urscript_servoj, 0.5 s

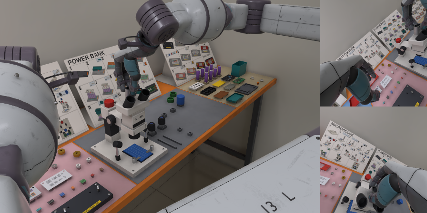R joints 118 15 -84 105 49 -102 95, 719 133 262, 5 -1 -100, 98 -21 5, 21, tips 21 38 153, 30 80 154, 6 78 154. L joints 97 75 -64 107 79 -60 12, 726 420 223, 0 0 -100, -94 33 0, 42, tips 21 -27 153, 30 -89 155, 6 -89 154. Torso joints 408. Base. Camera 129 645 608, 59 -66 -47, -75 -66 -2
servoj([2.0526, 0.2623, -1.4692, 1.8257, 0.8631, -1.7753, 1.6664]) # right
rq_move(211) # right
set_thumb([0.021, 0.038, 0.153]) # right
set_index([0.030, 0.080, 0.154]) # right
set_middle([0.006, 0.078, 0.154]) # right
servoj([1.6958, 1.3133, -1.1139, 1.8635, 1.3708, -1.0431, 0.2153]) # left
rq_move(166) # left
set_thumb([0.021, -0.027, 0.153]) # left
set_index([0.030, -0.089, 0.155]) # left
set_middle([0.006, -0.089, 0.154]) # left
set_torso([0.408])
set_base([0.000, 0.000, 0.0000])

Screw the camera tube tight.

servoj([2.0582, 0.4174, -1.4646, 1.8892, 0.9592, -1.3152, 1.0439]) # right
rq_move(206) # right
set_thumb([0.022, 0.037, 0.153]) # right
set_index([0.030, 0.081, 0.154]) # right
set_middle([0.006, 0.079, 0.154]) # right
servoj([1.7005, 1.3142, -1.1106, 1.8643, 1.3738, -1.0471, 0.2145]) # left
rq_move(165) # left
set_torso([0.406])
set_base([0.000, 0.000, -0.0002])
